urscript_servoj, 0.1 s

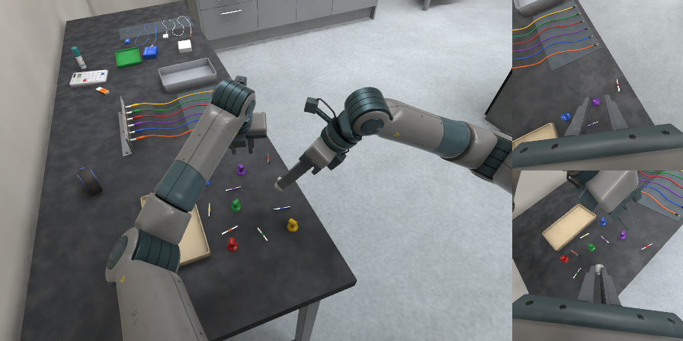R joints 59 30 -57 118 -117 82 -141, 590 -10 115, 28 50 -82, 61 -75 -25, 13. L joints 61 14 -50 89 -139 97 33, 754 47 103, 42 -13 -90, -31 -95 0, 34. Torso joints 664. Camera 143 203 682, 65 -20 -73, -35 -94 -5
servoj([1.0234, 0.5185, -0.9892, 2.0552, -2.0409, 1.4327, -2.4582]) # right
rq_move(229) # right
servoj([1.0703, 0.2486, -0.8676, 1.5592, -2.4202, 1.6919, 0.5838]) # left
rq_move(187) # left
set_torso([0.664])

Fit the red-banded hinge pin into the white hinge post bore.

servoj([0.9920, 0.5972, -0.9823, 2.2003, -1.9381, 1.3954, -2.5936]) # right
rq_move(255) # right
servoj([1.0728, 0.1541, -0.9378, 1.5107, -2.4618, 1.6649, 0.6564]) # left
